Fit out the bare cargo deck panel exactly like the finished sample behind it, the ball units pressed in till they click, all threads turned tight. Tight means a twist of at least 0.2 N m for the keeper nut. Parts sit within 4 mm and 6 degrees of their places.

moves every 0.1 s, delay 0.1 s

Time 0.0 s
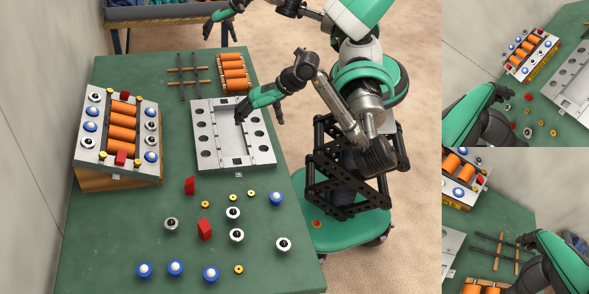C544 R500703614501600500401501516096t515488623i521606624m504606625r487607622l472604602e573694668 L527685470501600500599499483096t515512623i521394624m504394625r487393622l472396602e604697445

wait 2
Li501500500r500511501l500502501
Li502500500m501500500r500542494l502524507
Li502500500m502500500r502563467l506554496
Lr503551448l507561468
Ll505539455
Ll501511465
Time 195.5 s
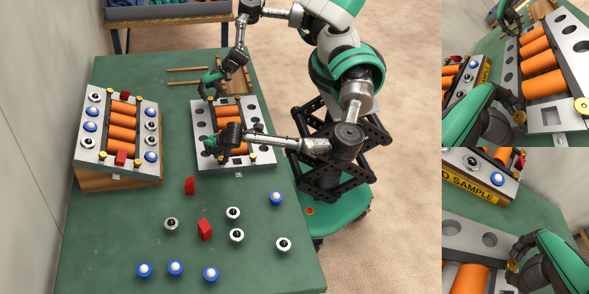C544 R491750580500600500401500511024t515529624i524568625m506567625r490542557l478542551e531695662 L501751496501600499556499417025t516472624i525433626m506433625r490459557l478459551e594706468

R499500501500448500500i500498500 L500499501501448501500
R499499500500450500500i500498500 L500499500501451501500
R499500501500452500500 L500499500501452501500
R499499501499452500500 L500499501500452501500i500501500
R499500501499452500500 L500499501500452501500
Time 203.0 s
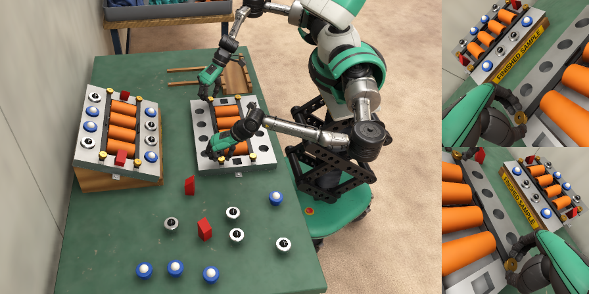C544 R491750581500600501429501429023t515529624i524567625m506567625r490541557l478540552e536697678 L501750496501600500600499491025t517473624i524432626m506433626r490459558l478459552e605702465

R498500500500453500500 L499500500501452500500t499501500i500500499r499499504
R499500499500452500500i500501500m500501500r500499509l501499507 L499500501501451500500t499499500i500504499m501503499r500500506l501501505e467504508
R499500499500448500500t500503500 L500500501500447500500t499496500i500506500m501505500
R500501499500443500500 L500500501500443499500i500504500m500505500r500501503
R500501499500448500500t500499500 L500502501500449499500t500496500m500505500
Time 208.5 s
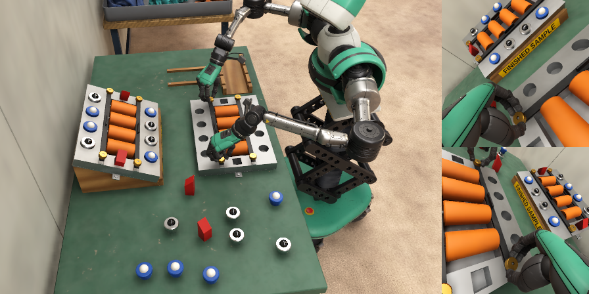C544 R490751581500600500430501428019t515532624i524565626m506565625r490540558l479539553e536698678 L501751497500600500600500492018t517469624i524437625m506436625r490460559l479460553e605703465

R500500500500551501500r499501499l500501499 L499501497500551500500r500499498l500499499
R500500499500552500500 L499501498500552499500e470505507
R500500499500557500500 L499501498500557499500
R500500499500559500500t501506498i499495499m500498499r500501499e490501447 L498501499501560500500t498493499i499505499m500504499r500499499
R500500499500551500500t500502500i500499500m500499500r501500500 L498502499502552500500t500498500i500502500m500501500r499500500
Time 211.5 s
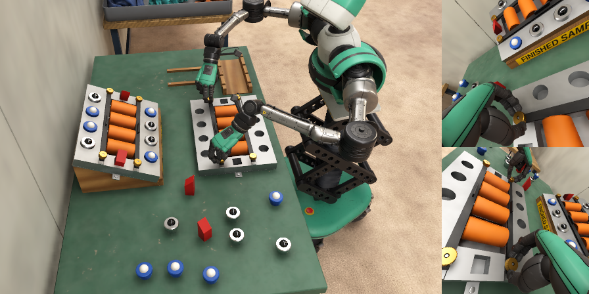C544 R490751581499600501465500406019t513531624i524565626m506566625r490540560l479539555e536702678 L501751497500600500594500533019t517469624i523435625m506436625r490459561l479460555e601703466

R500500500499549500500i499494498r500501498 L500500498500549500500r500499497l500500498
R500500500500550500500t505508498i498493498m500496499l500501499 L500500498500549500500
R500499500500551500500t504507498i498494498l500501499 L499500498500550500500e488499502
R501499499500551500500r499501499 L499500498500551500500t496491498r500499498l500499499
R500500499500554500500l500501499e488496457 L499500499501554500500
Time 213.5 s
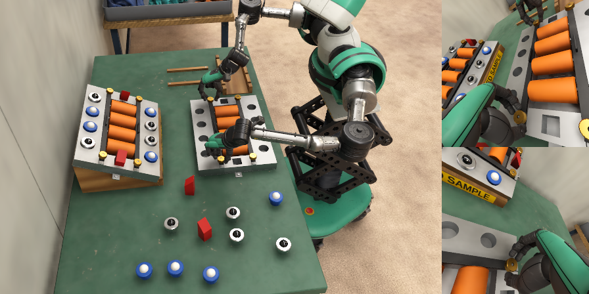C544 R491750580500600501402500520027t515526624i524568626m507568625r490539563l479539558e531694659 L501751496501600499576499435026t516473624i524431626m506432625r490458559l478460554e599703466

R500501500499473500500r500501502 L500500501500451501500l501500502
R501501500499473500500e506500523 L500500501500451501500r500500502
R501501501500474500500 L500500501500453501500r500500502l500500502
R500501501500478500500 L500500501501459501500l500500502e485501503
R500500500500483500500t500504500i500495500 L499500500500468501500t499497500i500506500m500504500r500499502l500501502
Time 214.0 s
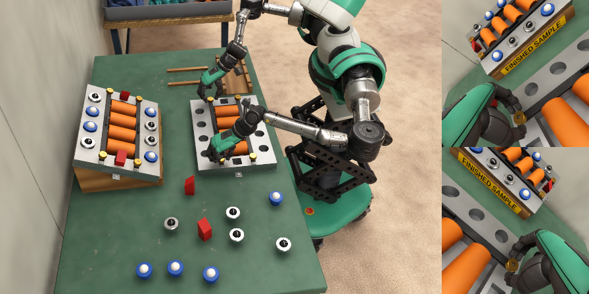C544 R491751580500600501404500472027t515526625i524568626m507568625r490540566l479539559e533695671 L501751497500600500599500514027t516474624i524432626m506432625r490461564l479460557e603703465

R500500500500491500500t500505500i500494500 L499500500500482500500t499495500i500507500m500505500
Rt500505500i500494500 Lm500505500
R500500500499500500500t500501499i499498499m500498499 Lt500499500i500503499m500501500
Rt501511497i499494498m499494498r500500499l500500499 Lt502487496i499509497m500506497r500500499l501499499
R500500501500500500500t502521492i498489496m499489496r500500497l500500497 Lt503475491i498514495m499511495r500500497l501500497
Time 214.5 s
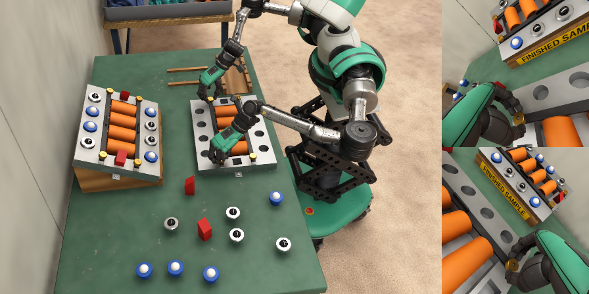C544 R491751580500600500410500457021t515529625i524564626m507567625r490540566l479539559e534695674 L501751497500600500591500542021t515472625i524437626m506436626r490460566l478461559e599703466

R500500501500503500500t503527489i498486495m499487495l501500497 L501500500500504500500t504469488i497517494m499514494l501500497
R500499501500514500500t502521493i498489497m500491497r500500497 L500500500500515500500t503471488r500500497l501500497
R500499501500525500500i498489496m500490496r500500497l501501498 L500499500500525500500i496517494r500500497l501500497
R500499501500531500500t502519494l500501498 L500499501500530500500t502472489
R500500502500532500500t504521492i497488496m499489496r500500497l500500498e493496475 L501500501500531500500t500471488i497518493r500500497l500500498
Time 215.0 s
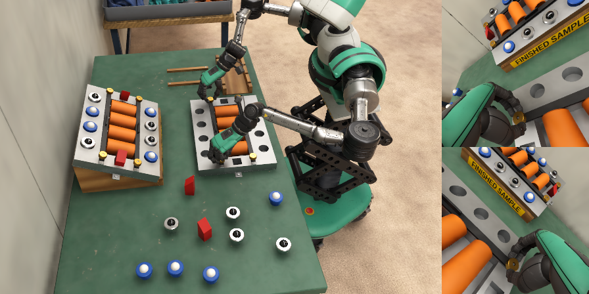C544 R491751580500600500404500473017t514532624i524563625m506566625r490540562l479539556e533695671 L501751497500600500597500525017t518469624i524437626m506438625r491460562l480461555e602703466

R500500503500532500500t506525491i497488496m499487495r500500497l500500498 L501500502499532500500t498471488i498519493r499500497l500500498
R500499504501531500500t508527489i497486495m499485494l500501498 L501500503499532500500
R500499504501532500500t509528489r500501498l500501498 L502500503500532500500t496471488r500499498l500499498
R501500504500528500500r500501498 L502499503500528500500
R501499505500518500500t510527489l500501499 L502499503500517500500
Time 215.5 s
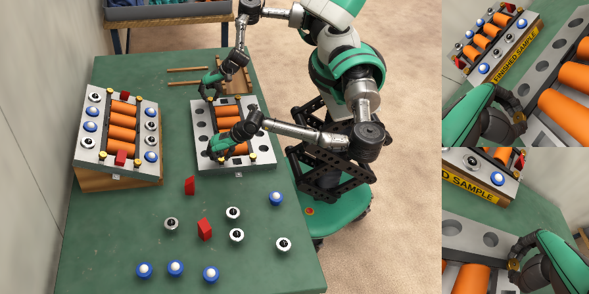C544 R491751579500600500404500527016t511533623i525561625m506566625r490541558l479541552e530695658 L501751497500600500596500471016t520469624i525438626m505438625r490460558l479461552e605702465

L502499503t493473489r499499499l500499499
Rt513528489i496486495r499501499l500501499
Lt491474489i496517494r499499499
Rt507519494i497489497m500492497 Lt495482494i497511497m501508497r500499500
Rt501505499i499497499m500498499r501500500 Lt499496499i500502499m500502499r501500500
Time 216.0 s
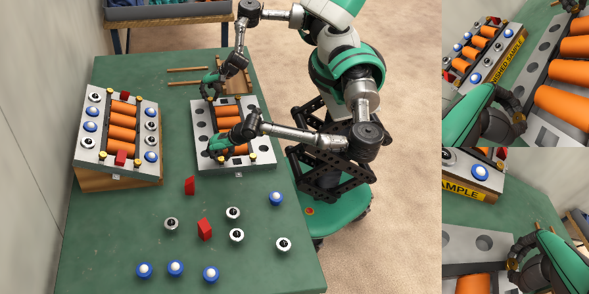C544 R491751580499600500409500541016t512532624i525563625m506564625r490542556l478542551e530696654 L501751497500600501591500458016t520468624i525439626m505438625r490459556l478459551e604703465

R501500503t499499500i500500499m500501500r501499501l500500501 Lt501501500i501499500m500500499
Rt499499500i500501500m500502500e500496500 Lt501501500i501498500m500500499r500501500
Rt499499499i500501499m500503500 Lt501502500i500497500m500499500
Rt500498499i499501500m500503500 Lt501502500i500496500m500499500
Rt500497499i499502499 Lt501504500i500496500m500497500
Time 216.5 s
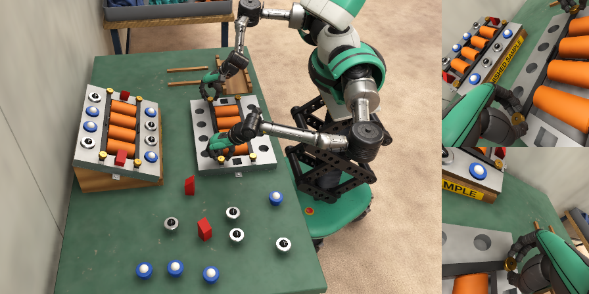C544 R491751581500600500409500542022t511530624i526566625m506566625r491541557l478542552e530695655 L501751498500600501590500457021t521471624i525436626m505435625r490459557l479459551e604703465

Rt500498500m499500500 Lt500502500
Ri500501500m500499500 Li500498500r500500501l500501501
Lt497500500i499498500m501500500r500500504l500501503
R500499499500494500500t501499500r500500501l500499501 L500500499500495500500t496501500r500501504
R499499498500477500500t502499500i499500500m500501500r499500503l501498503 L499499497500477500500t496501500m501500500r500500506l501501505
R498498497500460500500t503499501m500501501r499499503l501498505 L500499497500460500500t497501500i499500499
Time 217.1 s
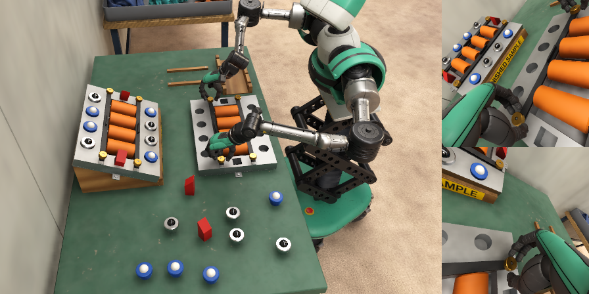C544 R491751581500600500408500539025t511527623i525568625m506566625r491541557l478542552e530695655 L501751497500600501591500459027t519474624i524432626m505432625r490460560l478460553e604703465

R499498499500452500500i499500500e509498540 L500498499500452500500r500499503l500500502e498496500
R501499501500453500500r500501504l500499504 L500499501500453501500i500501500r500500502l500500502
R501500501500461500500t501500500r500500504 L499500501500461501500t499500500r500500502
R501502501500472500500t501504500i499497500m501496500r500500505l500500503 L500502501500472500500t499497500i500502500m501503500l500500503
R500500500500486500500t501505500i499496500m501495500 L500501500500486500500t499496500i500505500m501504500
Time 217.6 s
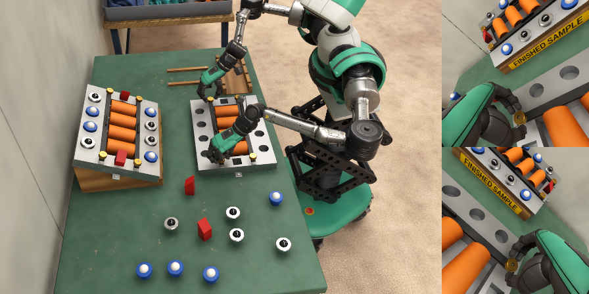C544 R491751580500600501405500469027t514526624i524568625m506568626r490541563l478539558e534695671 L501751497500600501595500530028t516474624i524432625m506432625r490460565l479461558e602702466

Rt501505500i500496500m500494500 L500500500t500496500i500505500m500504500
Rt501500500i500495500m500500499 Lt500499500i500505500m500505500
R501500500499500500500t501507498i500498499m500496498l501500499 Lt500495499i499503499m500502499l501500499
Rt502517495i499493498m500491496r500500497l501500498 Lt501484495i498507497m500506497r500500498l501500498
Rt502523492i498491497m499487495l501500497 Lt502475491i498511496m499510495r500500497l501500497
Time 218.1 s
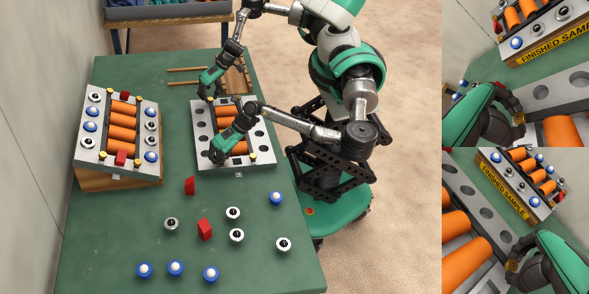C544 R490751580500600500410500457021t515529625i524564626m506565625r490540566l478539560e535696674 L501752497499600501591500541021t515472624i524436626m507436625r490460566l479461560e600703466

Rt502519494i498492497m499490496r500500497 Lt503474491i498512496m499511496
R500499500500503500500m499490496r500500497l501500497 L500499500500503500500i498513496m499511496r500500497l500500497
R500500500500514500500r500500497 L500499500499514500500r500500497
R500500501500525500500i499492498r500500497l500500498e494495483 L500499501499525500500m500511495l500500498
R500499502500531500500t503520494i499491498m500489496r500500497l500500498 L500500502500530500500r500500497l500499498
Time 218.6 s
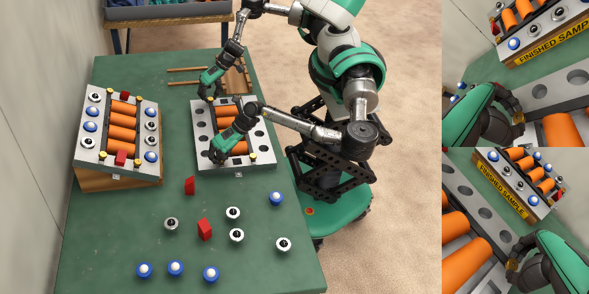C544 R490751580500600500407500464018t514531624i523564625m506564625r490540562l479540556e534696673 L501752497500600500594500535018t515469624i523436625m505438625r491460561l479461555e601703466

R499499503501532500500t505522492i499490497m500487495l500500498 L500500503500531500500
R500499503500531500500t507525491i498488496m500485494r500501497l500501498 L501499504500532500500t497476491i499515495m500509496r499499497l500499498
R501499503500531500500l500501498e494500473 L502500505500532500500
R501499503500531500500t509525491 L502500505500532500500t493477491i498514495l500499498
R502499502500528500500m499489496r500501499l500501499 L503500506500529500500
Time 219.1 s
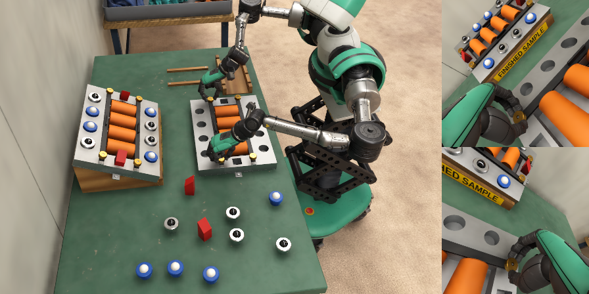C544 R490751581500600500401500517016t510532624i525563625m507562625r490541558l479540552e531695661 L501752496500600500598500482016t522468624i524436625m505438624r490459558l478459553e605702465

R502499502500517500500 L502499506501518499500t491478491m501510496r500499499
Rt511524490i497486495m499492496r499501499l500501499 L502499504
Rt511523491i496485495m500495498r499501499 Lt493478491i499509497m501513494r500498499
Li499504499m501515494
Ri496483494m500499500r500502499
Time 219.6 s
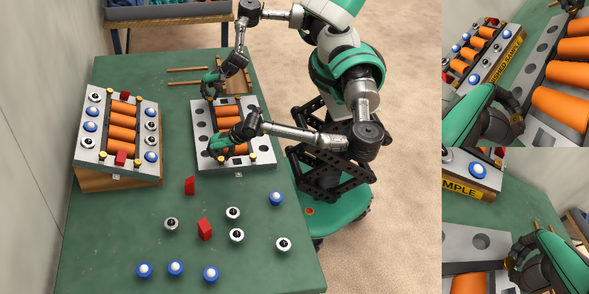C544 R491751582500600500409500542011t512534623i525565625m506555623r490542556l478542551e530696655 L502752498500600501590500457014t516467624i523443623m505435625r490458556l478459551e604703465

hold
hold
Rt509521491m500501500 L500500498
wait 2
R499499498t508520493i499484495 Lt495481493i500503499m499514494
Rt504509497i499493498 Lt497491497i500501499m499507497
Rt500499500i499500500 Lt500501500i500499500m500500501
Ri499501500m500501500 Lm500499500
Rt501499500i500502500m500502500 Lt500502500i500498500m501499500
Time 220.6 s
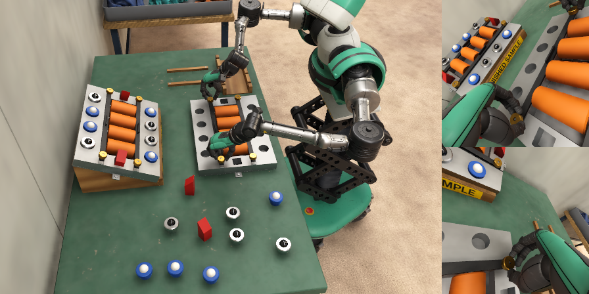C544 R491751582500600501409500542013t512533623i523566625m506556623r490543555l478542551e530696655 L502752498500600501590500457016t517468624i523441624m507434626r490457556l478459551e604703465

Rt501499500i500502500m500503500 Lt499502500i500498500m500498499
Rt501497500i500504500m500505501 L500500499t499503500i500497500m500497500
Ri500503500m500505501 Li499497500
Rt501498500i500501500m500504500 Lm500499500
Ri500497500m500501500 Lm500501500
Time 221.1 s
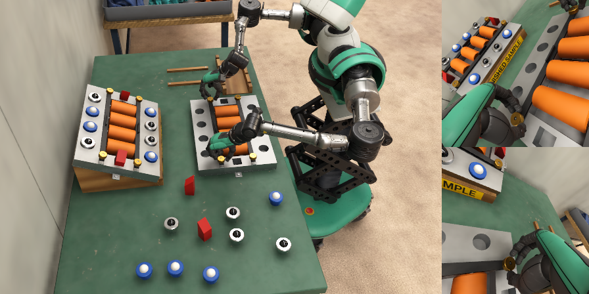C544 R491751581500600500409500542022t512529623i522570625m506561623r490543555l478542551e530696655 L502752498500600501590500457023t516472624i523437624m507430626r490457556l478459551e604703465

Rt501498500i501497500m500503501r500498504l500498504
R500499498500486500500t502498501m500504502l500499503e502495510 L500499498500486500500i500501500
R498499495500467500500i501500500m501504502r500498507l501498506 L499498495500467500500
R499498496500455500500 L499497496500455500500
R500499499500451500500r500499504l501499504e509500540 L500499498500451500500
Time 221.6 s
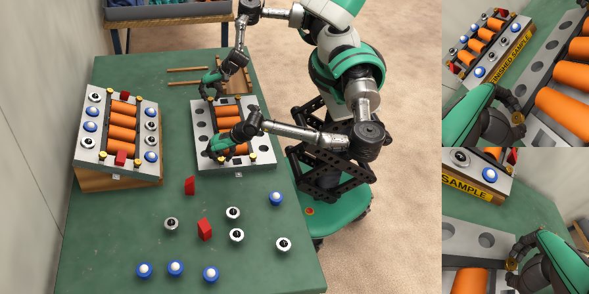C544 R490751580500600500403500522025t514526624i523568626m506566625r490541560l478540555e531695659 L501751497501600501597499476025t516472624i523435624m507431626r490457556l478459551e605702465

R500500501500457500500m500501500r500500502 L500500499500457501500i500504499
R500501501500466500500t501501500i500498500m500498500r500500503l500500502 L500500499500466501500t499501500i500499500m499503499r500502505l500502504e485500503
R501500500500480501500t501505500i500495500m500495500r500500502 L500500500500479501500t499497501i500498501m499507500r500503510l501502508
R501499500499491501500i500495500
Rt500505500i500494500m500499500 Lt499501500m500506499
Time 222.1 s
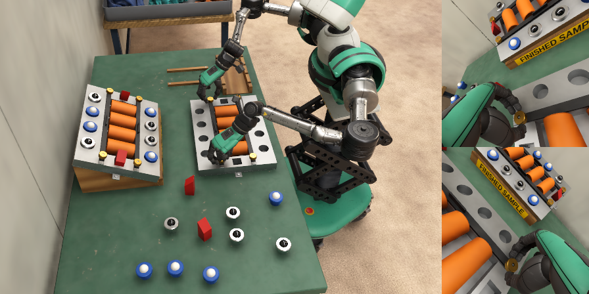C544 R490751580500600501409500459023t515527624i524566626m507565626r490541566l478539559e534695673 L501751496499600500592500540024t516473624i523433625m506434626r490459561l478460555e600702466

Rt501508498i499496499m500494498 Lt500493498i500504499m500503498r500500501
Rt502520493i498490497m499488495r500500497l501500498 L500500500t501483494i499509497m500507495r500500497l500500498
Rt502523491i498489496m499487494 Lt501485496i499507498m500506497
R500500500500509500500t502524491i498488496m499486494r500500497l501500497 L500499500500509500500t502484495i499506498m500507497r500500497l501500497
R500500500500521499500r500500497l501500497 L500499501500520499500t502482494i499508498m500508497r500500497l501499498
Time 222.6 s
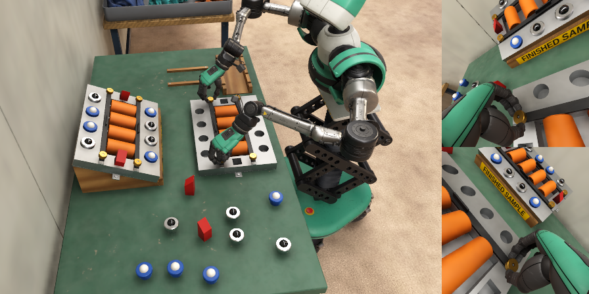C544 R490751580499600500410499457018t515531624i523563626m506564626r490540564l479539558e535696674 L501752496500600500591500542019t515470624i523435625m506438624r490460564l479461557e600703466

R500500501500529500500t502523492 L500499501500528500500t502479493i499509498m499510496l501499498
R500500502500531500500t505526491i498487496m500485494r500500497l500500498e493496477 L500499502500531500500i499510497r500500497l500500498
R500499503500531500500t508529488i498487495m499483492r500500497l500500498 L500499503500532500500t500476491i499513496m500510495r500500497l500500498
R500500504501532499500t510532487i498486495m499480491l500500498 L500499503500532500500t498474489i498515495m501511495l500500498
R501500503500532499500t512531487r500501497l500501498 L501499504500532500500t496472488i498516495m501511495r500499498l500499498
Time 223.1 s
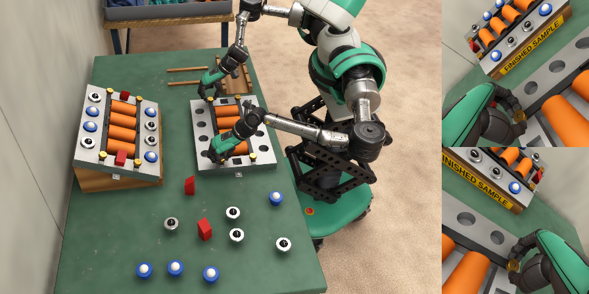C544 R490751580500600500400500500017t509531624i524561625m507565626r490540560l479539554e532695665 L501752496501600500600499498017t520468624i523434625m505440624r490460560l479460554e605702465

R501499503500531500500m500482492e496500472 L501498505500532500500t494473488i498517494r500499498l500499498
R501499503500523500500t515528489i496487495l500501499 L501498507500524500500t495473488m500509495
R502499503t517526490i496489495m498484493r499501499l500501499 Li499519494m500507496r500499499l500499499
Rt518523492i496490496m498486494 Lt501472488i498521493m500507497
Rt518520493i497490496m498488495r500501499l500501499 Lt507476490i498522493r499498499
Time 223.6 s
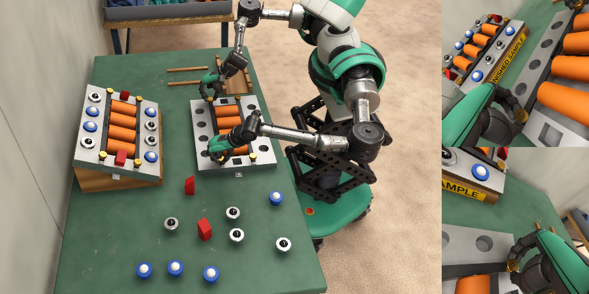C544 R490751580500600500409500541015t507532623i525561625m507563625r490541557l478541552e530695655 L500752495500600500591500458009t510463622i523434625m506445622r490459557l478459552e604702465

Rt515517495i497490497m500491496 Li499517495m500507497
Rt506508499i499495499m500496499 Lt505499500i500505498m500502499r500499500
Rt499500500i500499500m500501500l500499501 Lt502510503i500497500m500499500r501501501
Rt499500500i500501500m500502500r500500501 Lt502511503i500496500m500498500
Rt500499500i500501500m500502500 Lt502510503i500496500m500498500r500501500
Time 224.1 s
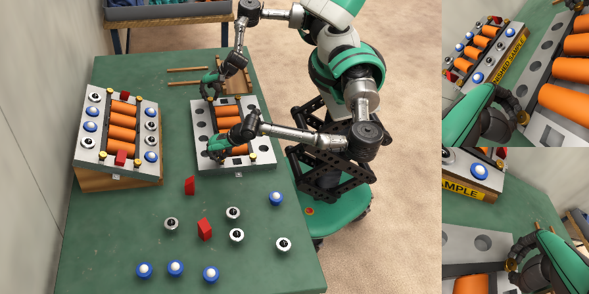C544 R490751581500600500409500541017t509531624i525563626m506562625r490542556l478541551e530695655 L500751495499600499591501458000t507455618i523435625m506445622r490458557l478458551e603702465

Rt501498500i500502500m500502500 L505502507501501499500t502508503i500497500m500498500
Rt501496500i500503500m500504500 Lt501506502i500497500m500497500
Rt503495500i499504499m500505500r500499504l500500502 L504502507t501505501i500499500
Rt505497500l501499503 Li500501500m501497500
Ri499500500m500501500 Lt500501500i500503500
